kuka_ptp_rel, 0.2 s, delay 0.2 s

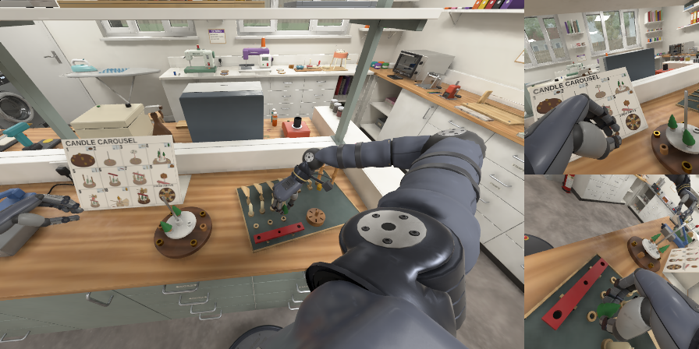R joints 58 92 -85 108 123 -49 -80, 361 -385 81, -1 0 -100, 27 96 0, 17, tips 15 28 124, 24 59 125, 6 59 125, -10 41 59, -21 41 53. L joints 64 32 -53 52 122 -61 -42, 685 152 212, -9 -62 -78, -69 60 -40, 5, tips 15 -37 125, 21 -57 126, 4 -57 126, -12 -57 122, -28 -60 109. Torso joints 781. Base. Head -41 43. Camera 113 -55 637, 55 -48 -68, -66 -75 0

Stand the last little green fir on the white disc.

R: PTP_REL {A1 -0.20, A2 -1.20, A3 0.80, A4 3.81, A5 -8.55, A6 5.98, A7 15.52}
R: GRIP(1.6)
L: GRIP(5.2)
